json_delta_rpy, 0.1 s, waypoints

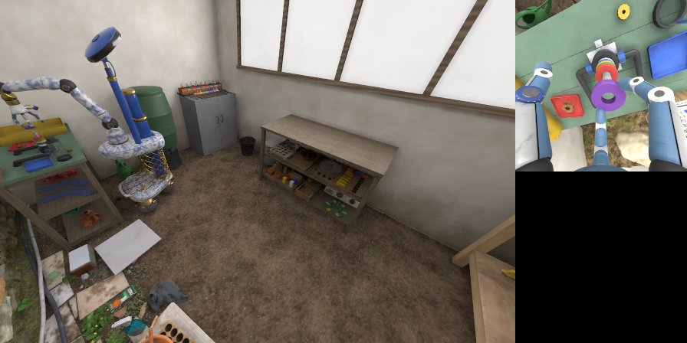R 499 -137 1024, 0 -1 -100, 77 64 0, 88, tips 0 -82 147, 32 19 147, -32 18 147. Base. Camera 250 1924 1591, -60 -53 -60, -69 73 4

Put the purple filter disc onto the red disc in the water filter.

{"arm": {"position": {"x": -2.3, "y": 0.5, "z": -34.2}, "rotation": {"roll": 0.0, "pitch": 0.1, "yaw": 0.0}, "grip": 0.52, "thumb": {"thumb_x": 0.0, "thumb_y": -0.1, "thumb_z": 0.0}, "index": {"index_x": -5.8, "index_y": -0.8, "index_z": -1.1}, "middle": {"middle_x": 5.9, "middle_y": -0.9, "middle_z": -1.0}}, "base": {"forward": 0.5, "left": -0.2, "turn_left": 0.0}}
